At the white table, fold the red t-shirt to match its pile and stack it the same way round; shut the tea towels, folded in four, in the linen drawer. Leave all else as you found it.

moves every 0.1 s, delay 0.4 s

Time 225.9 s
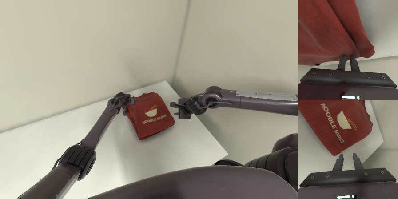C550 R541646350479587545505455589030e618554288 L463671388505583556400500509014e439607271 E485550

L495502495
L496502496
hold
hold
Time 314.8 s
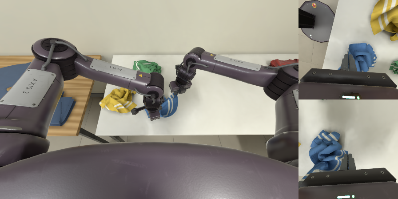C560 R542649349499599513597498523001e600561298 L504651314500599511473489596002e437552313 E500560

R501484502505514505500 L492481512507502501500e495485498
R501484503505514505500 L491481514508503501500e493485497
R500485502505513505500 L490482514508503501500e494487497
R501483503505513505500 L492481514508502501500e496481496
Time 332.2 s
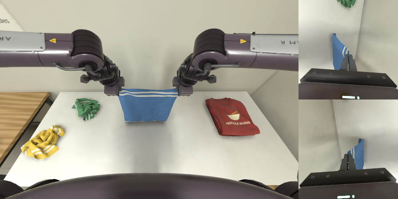C552 R536603346500590544500544410001e602524290 L463603346500590544500456590002e399518287 E500552

R500513474493500500500e501504502 L500514474493500500500
R500513474494500500500 L500513474494500500500
R500514475494500500500 L501514474494500500500
R500514475494500500500 L501514474494500500500
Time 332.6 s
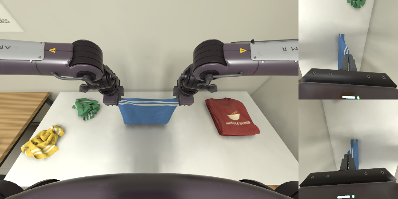C552 R536609335500594535500535406001e602522289 L463609335500594535500465594002e398519286 E500552

R500514475495500500500 L500514475495500500500e501504503
R500515475495500500500 L499515476496500500500e501503502
R500515475495500500500 L500515475496500500500
R500515475496500500500 L500515475495500500500
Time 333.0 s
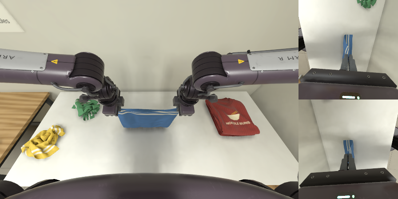C552 R536615325500597526500526403001e603525289 L463615324500597526500474597002e397521287 E500552

R500515476496500500500 L500516475495500500500
R500516476496500500500e498506504 L500516476496500500500
R500516475496500500500e499505504 L500515476496500500500
R500515475496500500500 L500515475496500500500
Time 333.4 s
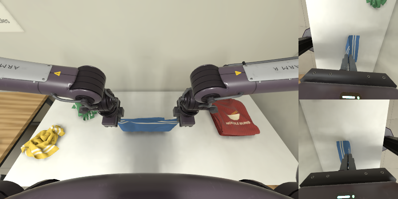C552 R536622314500598519500519402001e604527290 L463622314500598519500481598002e397523288 E500552

R500516475495499500500 L501516476496500500500
R500518478495500500500 L501518477495500500500
R500520480496500500500 L500519480495500500500
R500522484496500500500e498520506 L499522484496500500500
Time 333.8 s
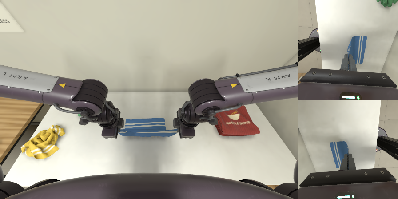C552 R536629304500599513500513401001e603531292 L463629304500599513499487599002e398527290 E500552

R500524487496500500500e499521505 L500525488497500500500e500526507
R500526490497500500500e498520505 L500526490497500500500
R500526492498500500500e497516505 L500526492497500500500
R500523494498500500500 L500523494e500522503
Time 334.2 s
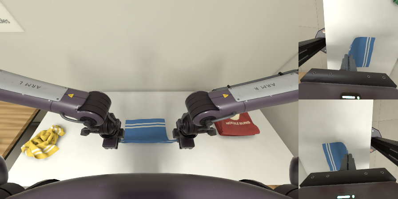C552 R536638295500600507500507400001e602536295 L463638295500600506500494600002e399532294 E500552

R501519495498500500500 L500519495499500500500e497525500
R500514495 L500513496498500500500e497518499
R500509496499500500500 L500509496e499510501
L500505497e501503501
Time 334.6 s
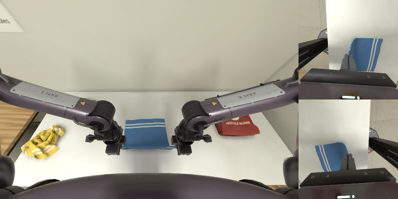C552 R536650291500600502500502400001e601545297 L463650291500600502500498600002e400542297 E500552

R500501499
hold
hold
hold
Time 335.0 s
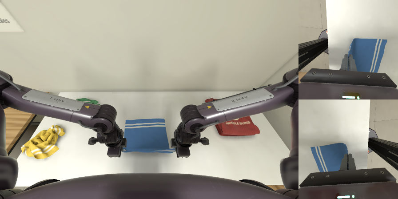C552 R536655290500600500500500400001e599549298 L463655290500600500500500600002e399550297 E500552

hold
hold
R501499499
hold
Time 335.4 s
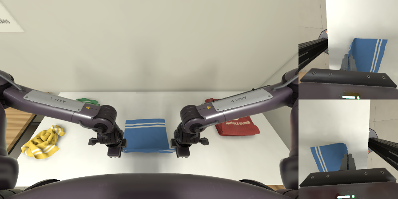C552 R536655290500600500500500400001e599549298 L463656290500600500500500600002e400550297 E500552

hold
hold
E500508
E500528
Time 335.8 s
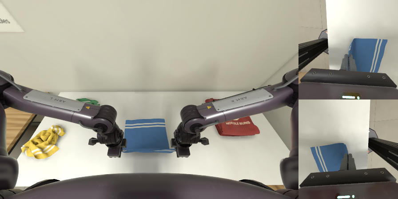C552 R536655290500600500500500400001e600549298 L463656290500600500500500600002e400550297 E500552

E500549
E500557
E500543
hold
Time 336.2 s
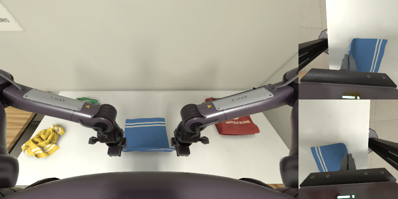C553 R536655290500600500500500400001e600549298 L463655290500600500500500600002e400549297 E500553

hold
hold
hold
hold
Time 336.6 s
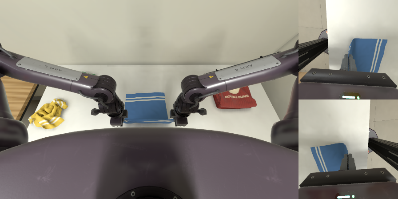C565 R536652294500600500500500400001e600546302 L463652293500600500500500600002e400546301 E500565

hold
R499501503 L499501502
R498502507500499500500 L498503505500499500500
R497503511 L497505509
R496505514500499500500 L496506513500498500500
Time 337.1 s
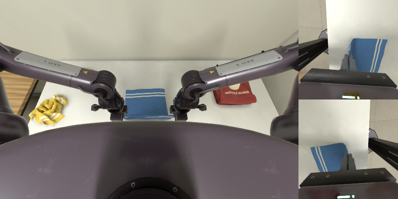C566 R536652294500600500500500400001e600545302 L463652294500600500500500600002e400546301 E500566

R496506519500498500500 L495508516500498500500
R495507522500497500500 L495510518500498500500
R495509522 L495512518500498500500
R496510522500498500500 L496513518500498500500
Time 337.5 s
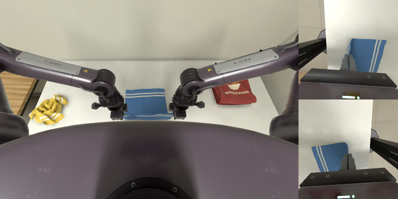C566 R535653298500600500501500400001e599546303 L462654297500600500499500600002e399546301 E500566

R496512521e489504506 L497514518
R497515520e489504507 L498514517
R498516519 L498515516499500500500
R498516518499500500500 L498515516e509505506
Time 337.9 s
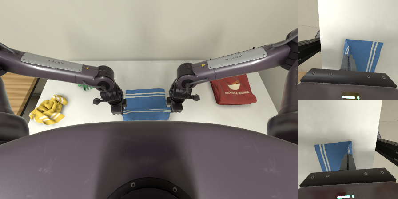C566 R533657308500600500504500400001e596547305 L460659305500600500495500600002e399548300 E500566

R498517517 L498515516e507506505
R498518518 L498516516e507513503
R498517518499500501500 L498516516499500500500e504516501
R498516518 L498515516
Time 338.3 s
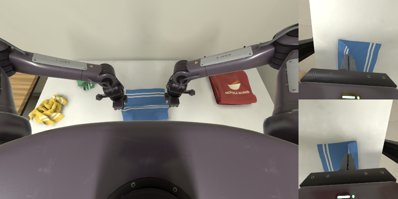C566 R532663317500600499505499400001e591549307 L459665313500600499495501600002e401551301 E500566

R498517517e490516502 L498515516
R498516517e490520501 L499515516
R499514514e490517501 L499514514499499500500
R499512512499500500500 L499511511
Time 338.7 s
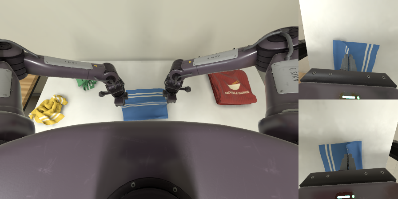C566 R531671326500600497505497400001e586554309 L458673321500600498495502600002e403556302 E500566

R499509509 L499507508
R499505506 L499504505
R500502502 L499502501
L500500499
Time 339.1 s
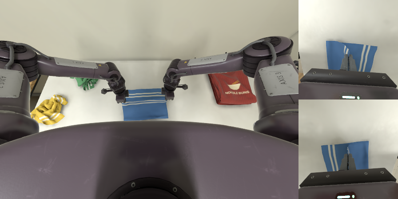C566 R530678333500600497505497400001e582561309 L457679328500600497494503600002e407560304 E500566

hold
hold
hold
hold
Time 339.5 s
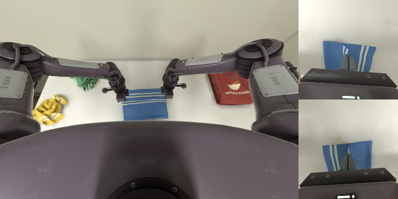C566 R530681335500600497506497400001e580563310 L457681330500600497494503600002e409561305 E500566

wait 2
Re500503501 Le499503500
Re501505501 Le498505500
R500498498e502506501 L500498499e497506500
Re502506501 Le497506500
Re503508501 Le497508500
